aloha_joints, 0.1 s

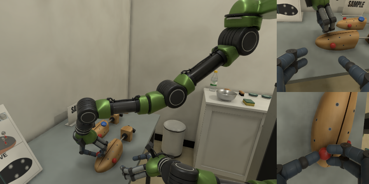R joints -19 48 42 -16 -78 -157, 666 -55 41, -41 -14 -90, -91 15 39, 10, tips 0 -13 129, 12 15 129, -12 12 129. L joints -4 -12 110 67 -74 32, 526 39 83, 78 -46 -42, -51 -86 -1, 59, tips 0 39 145, 12 -37 146, -12 -37 146. Torso joints 576. Base. Camera 527 564 543, -3 -95 -32, -100 1 5
[-0.063, -0.202, 1.926, 1.170, -1.290, 0.554, 0.47, 0.000, 0.039, 0.145, 0.012, -0.037, 0.146, -0.012, -0.037, 0.146, -0.326, 0.832, 0.725, -0.285, -1.361, -2.732, 0.08, 0.000, -0.013, 0.129, 0.012, 0.015, 0.129, -0.012, 0.012, 0.129, 0.576, 0.000, 0.000, 0.000]

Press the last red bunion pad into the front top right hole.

[-0.063, -0.202, 1.927, 1.170, -1.290, 0.555, 0.47, 0.000, 0.039, 0.145, 0.012, -0.037, 0.146, -0.012, -0.037, 0.146, -0.326, 0.827, 0.727, -0.285, -1.359, -2.731, 0.00, 0.000, 0.003, 0.118, 0.012, -0.001, 0.120, -0.012, 0.001, 0.123, 0.576, 0.000, 0.000, 0.000]
